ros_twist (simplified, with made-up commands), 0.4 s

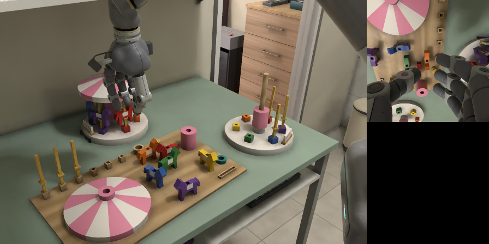R 668 -142 229, 6 -11 -99, 86 -50 11, 22, tips 0 -24 176, 30 22 178, 0 22 178, -30 22 178. Base. Camera 273 569 635, 29 -82 -50, -94 -34 1

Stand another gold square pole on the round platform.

twist: {linear: {x: 0.200, y: 0.153, z: -0.068}, angular: {x: 0.05, y: -0.08, z: 0.13}}
gripper: {position: 0.022}
thumb: {thumb_x: 0.000, thumb_y: 0.000, thumb_z: 0.000}
index: {index_x: 0.000, index_y: 0.000, index_z: 0.000}
middle: {middle_x: 0.000, middle_y: 0.000, middle_z: 0.000}
ring: {ring_x: 0.000, ring_y: 0.000, ring_z: 0.000}
cmd_vel: {linear: {x: 0.000, y: 0.000}, angular: {z: 0.000}}
